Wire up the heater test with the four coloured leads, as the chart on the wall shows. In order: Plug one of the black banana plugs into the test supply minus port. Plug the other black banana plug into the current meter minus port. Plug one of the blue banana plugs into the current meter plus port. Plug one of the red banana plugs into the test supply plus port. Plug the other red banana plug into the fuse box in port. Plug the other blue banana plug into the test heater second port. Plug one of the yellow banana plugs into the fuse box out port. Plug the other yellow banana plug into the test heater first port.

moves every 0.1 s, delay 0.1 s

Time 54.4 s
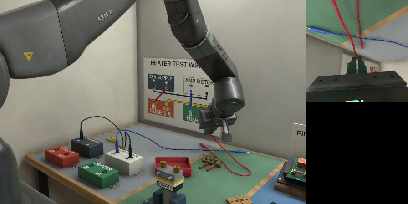C511 R550572486491568573402509480008e508460403

R483462495490490488500
R478465493489489488500
R473471493489489488500
R469477492488490488500
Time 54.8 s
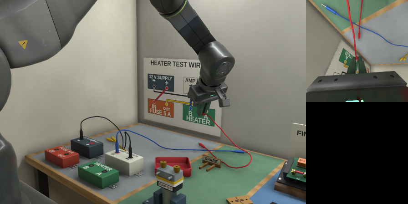C511 R543556484494580560410522463008e496445401

R466485491488489489500
R465491491488489490500
R465497491488489490500
R465499491489488490500
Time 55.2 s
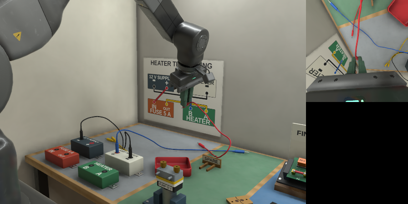C511 R529549480500589545422528445008e482436401

R465500491489488490500
R466500491490488490500
R466500491490488489500
R467500492491487489500
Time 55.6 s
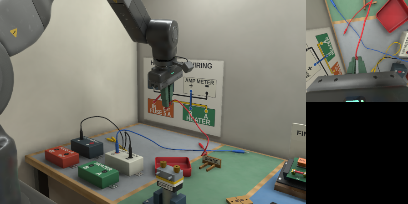C511 R514549477507595531438528427008e470432401

R468499492491487489500
R468499492492487489500
R468499492493487489500
R469499493493486489500
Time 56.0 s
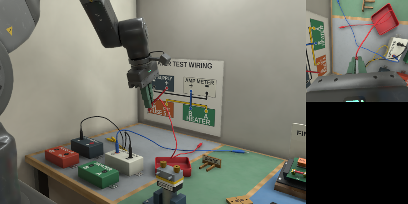C511 R500549473519596521458527413008e459429402

R469499493494486489500
R469499493495485490500
R469499493495485490500
R469498494496485490500
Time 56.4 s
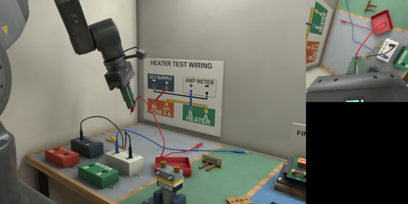C511 R486549470531594517482524405008e449427401

R469498494497485490500
R469498494497484490500
R469500494497484490500
R468502495497484490500
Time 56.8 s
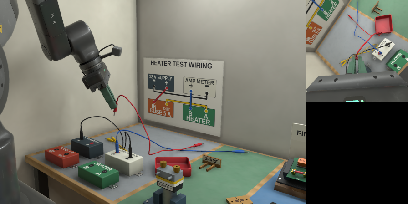C511 R472549468541589520508519402008e440426400

R469506495497484491500
R471512495497484491500
R477523495496484491500
R483531497495485491500
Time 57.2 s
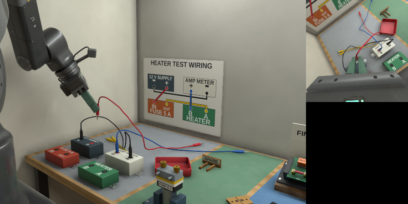C511 R459552466548584527533511406008e432427400

R492533498495489493500
R498529498496493496500
R501517499498496498500
hold
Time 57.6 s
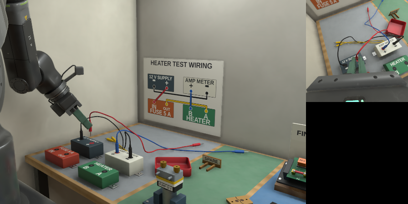C511 R454565466552580530549501413008e428436409

hold
hold
hold
R500499499
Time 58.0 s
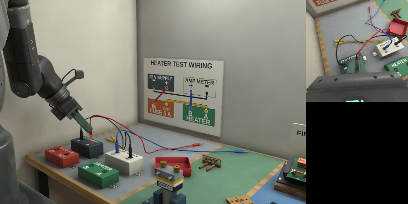C511 R455566466552580530551500414008e428437411

hold
R501499498
hold
hold
hold
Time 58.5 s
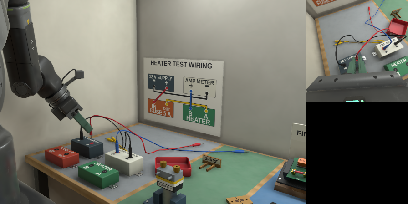C511 R455566465552580530550500414008e428437410

R501503500499500502500
R502508501499500503500
R502509501499500503500
R501506500
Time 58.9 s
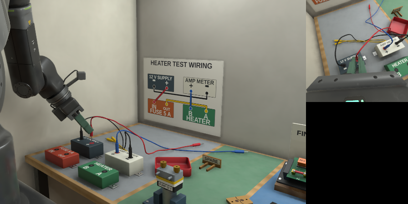C511 R455568466550581529550500414008e429438411

R500503499
R500502499
hold
hold
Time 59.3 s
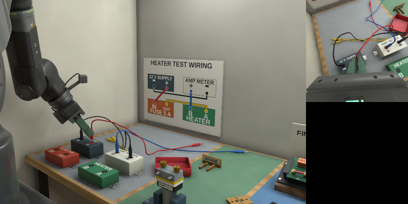C511 R455570466549582529550500414008e429439413

R500503499
R501507499
R501511499499500501500
R501513499499500502500
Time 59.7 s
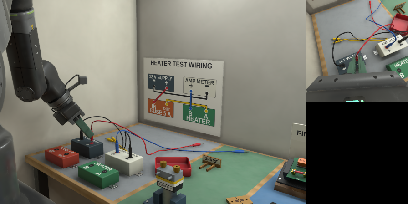C511 R455571466549582529550500414008e429440413

R501514499499500503500
R501516499498500503500
R501515499
hold
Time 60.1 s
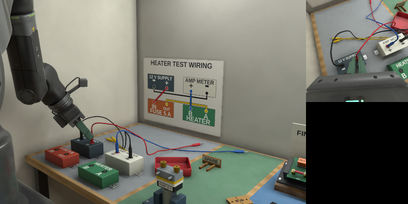C511 R455573466549582529550501414008e430442415

hold
R501515499
R501516499497500504500
hold
hold
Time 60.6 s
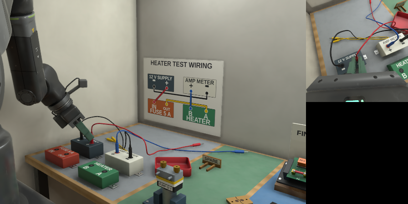C511 R455573466549582529550500413008e429442415

R501515499499499502500
R500514499500499501500
hold
R500514499
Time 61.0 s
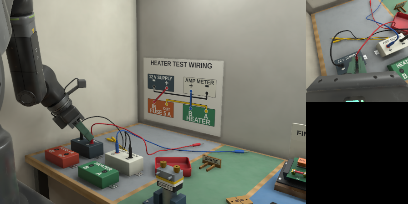C511 R455573466551581530550501414008e429443415

R500514499498500503500
hold
R500512499
R500506499499500501500
R500500499500500499517
R500499499
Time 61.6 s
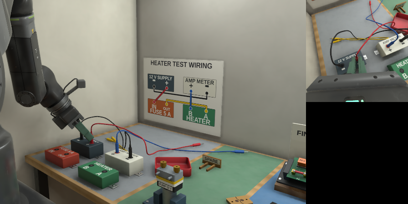C511 R455573466551580530550500414008e429443415

hold
hold
hold
R501499499
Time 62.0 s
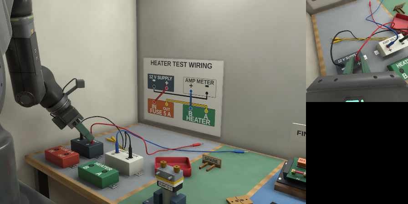C511 R455573466552580530550500414025e429442415

R500497499
R494488496500497500500
R489477493500493499500
R495468494498489497500
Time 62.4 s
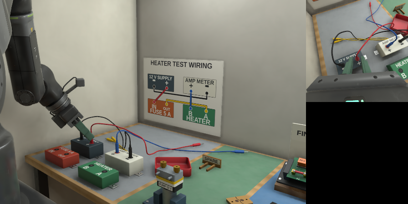C511 R454571466551580531552500414025e428441413

R506466498496486494514
R514472502494484493500
R518480504492484492500
R521486505492486492500
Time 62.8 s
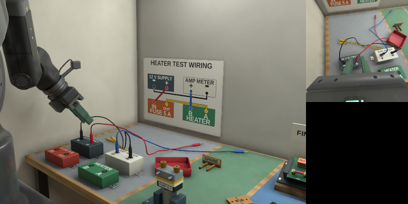C511 R455558465550578537567491427025e431431405

R523489505492486492500
R523492505491486491500
R524494505490486491500
R524496505490487492500
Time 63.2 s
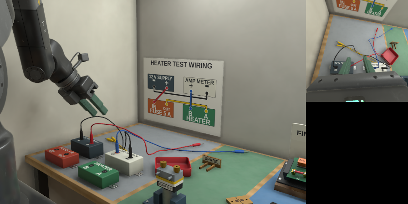C511 R465553467552577538579474445039e437429403

R524496504490487492500
R523497505490487491500
R523498505490487491500
R524499504490487492500
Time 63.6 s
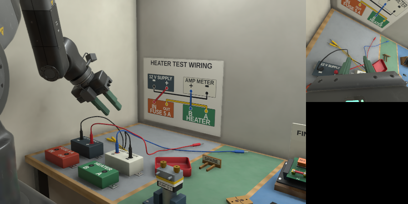C511 R475552470554576537583456467039e443429404

R524499504490487492500
R524499505490487492500
R523499505490486492500
R523499504490487492500
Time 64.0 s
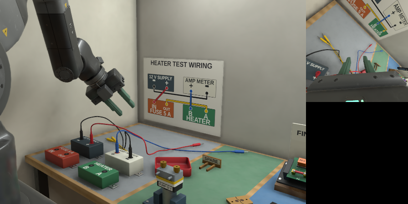C511 R485552472556574536581443491039e449431405

R523498504489487491500
R523498505489487491500
R523499505490487492500
R523499504490487492500
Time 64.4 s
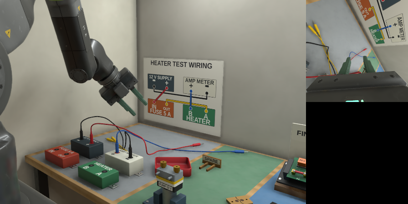C511 R495552475559573535573433517039e454432406

R523499504489487492500
R522499504489488492500
R522499504489488492500
R523498505489487491500
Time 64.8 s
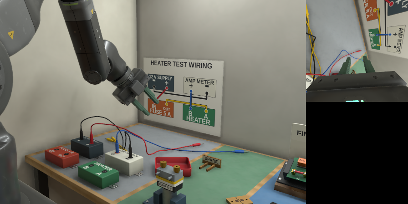C511 R505552477560572535559430541039e460435408

R523499505489487491500
R522500505489488492500
R522501504489488492500
R521502504489488492500
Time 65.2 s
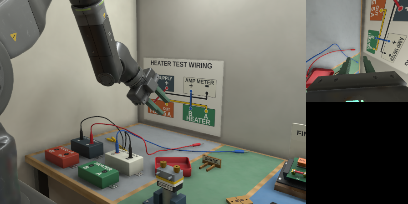C511 R515552480563570535540433562039e465437409

R521505504488488492500
R520506504488488492500
R519508503488488493500
R517509503488488493500
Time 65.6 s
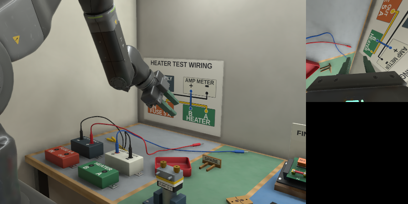C511 R524554482565568534520442579039e470441411

R517511503488488493500
R515513503488488493500
R514513502488488493500
R512514502487488494500
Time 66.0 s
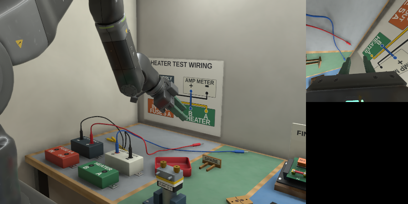C511 R531559484566568533499457590039e475447414

R511515502487488494500
R510516502487487494500
R509516501488487494500
R509516501488488494500
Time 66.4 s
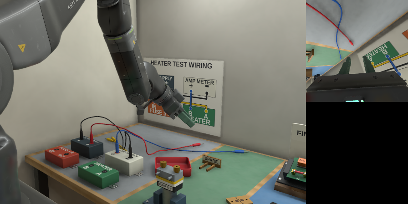C511 R536566485566568532479476595039e479453416

R508517500488489495500
R508517501489490496500
R508516501491492496500
R505510501495495498500
